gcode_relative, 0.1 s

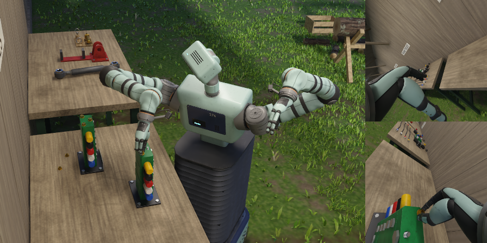R 565 -82 236, 1 -2 -100, 99 11 1, 2, tips 13 29 105, 13 49 105, 5 38 59. L 421 363 399, 33 0 -94, -94 0 -33, 81, tips 13 11 103, 20 -88 105, 5 -90 105. Base. Camera 1702 627 1157, -78 -37 -51, -45 89 4

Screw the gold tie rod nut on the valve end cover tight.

T1 G91 G1 X0.0 Y0.0 Z0.0 A0.0 B0.0 C0.0 S6.5
T1 M100 (thumb) -0.2 -2.2 -0.1
T1 M100 (index) -0.6 2.3 0.0
